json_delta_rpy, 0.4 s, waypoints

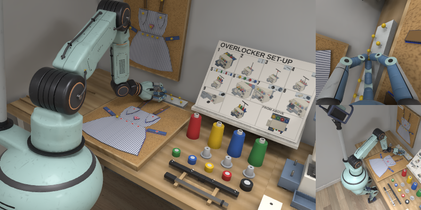R 611 -17 27, 83 -47 -31, -27 16 -95, 5, tips 0 -9 146, 10 6 146, -10 5 146. Base. Camera -525 -574 668, 78 40 -49, 50 -86 9

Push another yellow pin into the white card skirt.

{"arm": {"position": {"x": 0.0, "y": 0.0, "z": -2.1}, "grip": 0.00, "thumb": {"thumb_x": 0.0, "thumb_y": 6.9, "thumb_z": -3.4}, "index": {"index_x": -10.6, "index_y": -4.4, "index_z": -5.9}, "middle": {"middle_x": 10.4, "middle_y": -5.6, "middle_z": -6.0}}, "base": {"forward": 0.1, "left": 0.0, "turn_left": 0.0}}
